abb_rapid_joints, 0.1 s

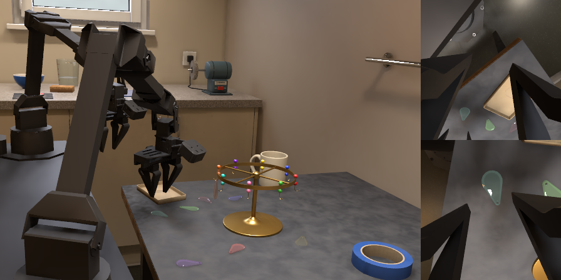R joints 56 30 84 3 64 115, 319 -65 64, -3 5 -100, 86 50 0, 42. L joints 63 13 98 0 73 3, 237 124 129, -3 7 -100, 87 49 1, 38. Camera 11 -1043 436, 39 89 -23, 92 -40 5
T_ROB_R: MoveAbsJ [56.2,30.0,84.1,3.0,64.5,114.6], vmax, fine, tool0;
T_ROB_R: g_MoveTo 42.4;
T_ROB_L: MoveAbsJ [63.1,12.8,98.2,-0.3,73.5,2.7], vmax, fine, tool0;
T_ROB_L: g_MoveTo 38.4;

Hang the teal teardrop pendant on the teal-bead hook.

T_ROB_R: MoveAbsJ [56.1,32.7,83.7,5.0,61.7,114.4], vmax, fine, tool0;
T_ROB_L: MoveAbsJ [63.1,12.7,98.3,-0.3,73.5,2.6], vmax, fine, tool0;
